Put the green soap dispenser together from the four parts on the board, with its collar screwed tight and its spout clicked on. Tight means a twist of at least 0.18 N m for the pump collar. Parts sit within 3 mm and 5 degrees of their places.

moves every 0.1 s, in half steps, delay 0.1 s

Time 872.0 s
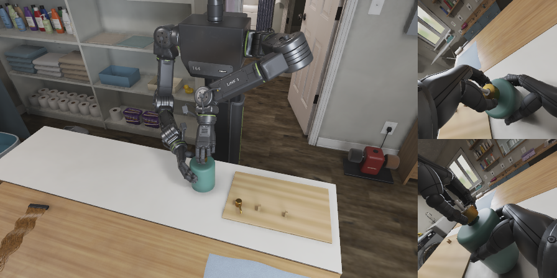C538 R490668424588524460459500409081t512492604i517591603m503588605r489589602l476582588e444668535 L491654423500600501520499598028t513480604i520440605m505439605r492467553l483467548e563573445

L504500503500650500500t500484495i499508498m500508498r500500498l500500498
L503498501499634503500t500488497i499507499m500507499r500500498l500500498e544502512
L500498500498616505500t500490498i499507499r500500498e533530504
L499498498498606505500t501490498i499509499m500509498r500499498l500499498e531578496
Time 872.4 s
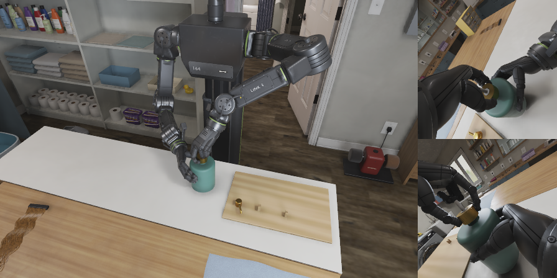C538 R490668424588524460459500409081t512492604i517591603m503588605r489589602l476582588e444668535 L492654423503600501584497554028t512479604i520438605m505437605r492467550l482467545e576575447

Rr500494501 L499498498500616504500
L500498500503622505500t501491498i499505499m500505498
L501498502504594507500t499496500i500501500m500501500r500501500l500501501
L500498504504546507500t498500500i500499500m500499501r500501501l500501501
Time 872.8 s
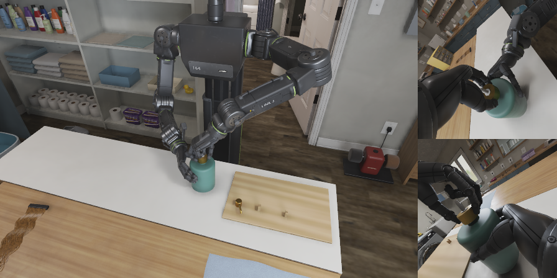C538 R491668424588524460459500409081t512492604i517591603m503588605r489589602l476582588e444667535 L492654423503600499600497497029t513481604i520439605m505439605r492466548l482466543e579588446

L501498502500480504500t499500500i500498500m500498501
L501500502500428500500t499501500i500498500m500497500e515452508
L501498502500398500500t499502500i500497500m500497500
L500498504501390502500t500505500i500496500m500496500r500500501l500500501e509444509
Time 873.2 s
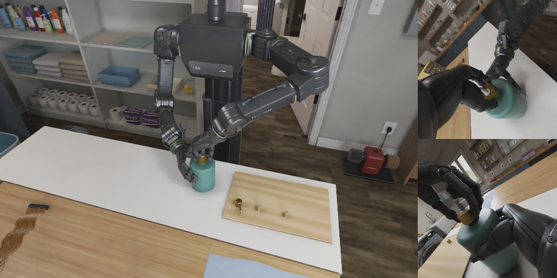C538 R491668424588524460459500409081t512492604i517591603m503588605r489589602l476582588e444667535 L492655423501600500600499491033t512482605i520437606m505436606r492467549l482467544e580590447

L499496507499388503500i499496500m500498500r500500503l500500502e509488505
L498496505499378503500i500498500l500500503
L496496502497364504500i499500500l501501502
L496494496496352504500i500501500m500501499r500500502l500500501e446522480
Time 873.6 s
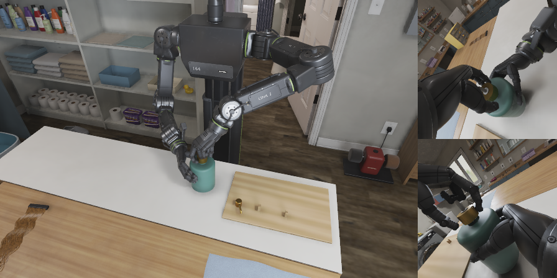C538 R491668423588524460459500409081t512492604i517591603m503588605r489589602l476582588e444668535 L492655424503600501588497548041t512486605i520433606m505433606r492467552l482467546e581585447

L496494496495346503500t501497500i500502500m500503499r500499503l500500503e405492475
L496494497495344503500t501494500i500505500m500506500e367452479
L497494499496346500500i500505500e347428489
L500494500495384498500i500506500m500505500e372434499
